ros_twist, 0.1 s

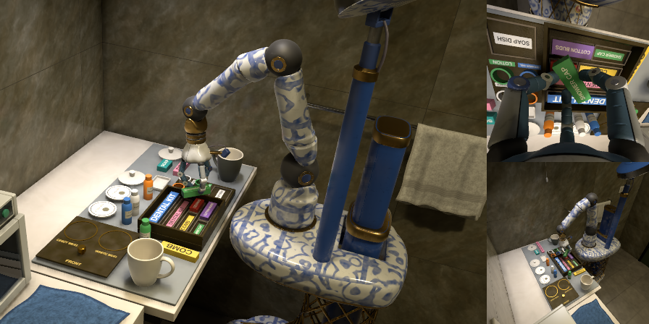R 361 16 940, -14 9 -99, 34 94 4, 31, tips 0 -23 145, 24 14 146, -18 8 144. Base. Camera -69 1313 1798, 19 -85 -48, -95 -28 11

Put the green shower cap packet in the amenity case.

twist: {linear: {x: -0.050, y: 0.136, z: -0.005}, angular: {x: 0.03, y: 0.07, z: 1.21}}
gripper: {position: 0.016}
thumb: {thumb_x: 0.000, thumb_y: 0.000, thumb_z: 0.000}
index: {index_x: 0.000, index_y: 0.000, index_z: 0.000}
middle: {middle_x: 0.000, middle_y: 0.000, middle_z: 0.000}
cmd_vel: {linear: {x: 0.000, y: 0.000}, angular: {z: 0.00}}
